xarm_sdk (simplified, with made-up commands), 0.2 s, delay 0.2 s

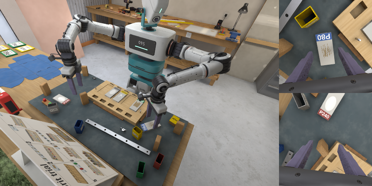R 564 -181 978, 0 0 -100, -89 -46 0, 72. L 467 287 912, 0 0 -100, -57 -82 0, 72. Base. Camera 923 427 1512, -67 -35 -65, -52 85 8
right.set_servo_cartesian([564.2, -181.3, 978.2, -179.7, 0.1, -62.7])
right.set_gripper_position(478)
left.set_servo_cartesian([467.2, 286.7, 911.7, -179.9, -0.1, -34.9])
left.set_gripper_position(481)
base.move(0.0, 0.0, 0.0)

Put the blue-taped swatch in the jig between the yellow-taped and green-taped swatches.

right.set_servo_cartesian([613.9, -276.2, 963.0, -179.7, -0.2, -80.1])
left.set_servo_cartesian([467.3, 286.7, 912.1, -179.9, -0.1, -34.9])
base.move(-0.1, 0.0, 0.0)
